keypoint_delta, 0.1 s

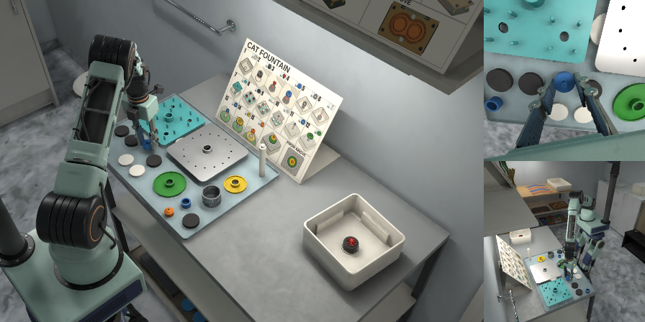R -317 1160 1213, 1 100 0, 90 0 -43, 38. Base. Camera 1205, -1 72 69, 100 1 0

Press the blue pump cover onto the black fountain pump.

R526472484507500496489500504 B500500500
